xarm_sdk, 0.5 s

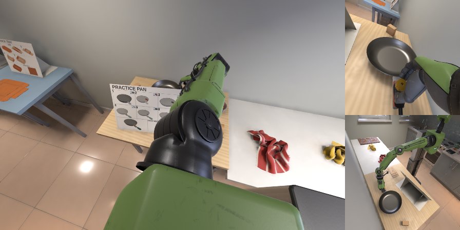R 158 -735 74, -2 15 -99, 90 -42 -8, 43, tips 15 18 124, 24 76 125, 7 76 125, -10 40 66. Base. Head -74 56. Camera 69 -69 700, 15 -54 -83, -96 -27 0
arm.set_servo_cartesian([157.5, -735.3, 74.0, -175.2, -7.4, 64.5])
arm.set_gripper_position(377)
arm.move_thumb(15.1, 18.1, 124.2)
arm.move_index(24.1, 75.7, 125.4)
arm.move_middle(6.7, 75.6, 125.2)
arm.move_ring(-9.8, 40.3, 66.0)
base.move(0.0, 0.0, 0.0)
head.move(-74.5, 55.6)

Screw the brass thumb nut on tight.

arm.set_servo_cartesian([157.5, -732.9, 73.7, -175.4, 14.2, 113.6])
arm.set_gripper_position(381)
arm.move_thumb(14.4, 17.5, 124.3)
arm.move_index(24.0, 76.1, 125.4)
arm.move_middle(6.7, 76.1, 125.2)
arm.move_ring(-9.9, 40.6, 65.7)
base.move(0.1, 0.0, 0.0)
